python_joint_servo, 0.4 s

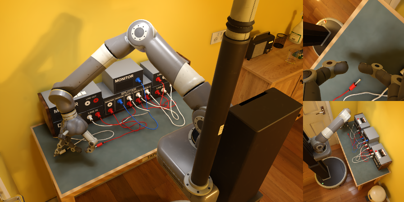R joints -8 59 46 93 -53 73 4, 417 362 78, -34 -7 -94, 72 62 -31, 20, tips 0 -23 158, 30 122 159, 0 20 160, -30 125 157. Torso joints 805. Camera -363 570 996, 63 -45 -63, -55 -83 4
arm.servo_j([-0.140, 1.037, 0.810, 1.630, -0.920, 1.282, 0.077])
arm.gripper.move(0.020)
arm.move_thumb(0.000, -0.023, 0.158)
arm.move_index(0.030, 0.122, 0.159)
arm.move_middle(0.000, 0.020, 0.160)
arm.move_ring(-0.030, 0.125, 0.157)
torso.move(0.805)

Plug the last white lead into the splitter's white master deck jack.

arm.servo_j([-0.175, 1.038, 0.802, 1.600, -0.964, 1.322, -0.031])
arm.move_index(0.030, 0.126, 0.156)
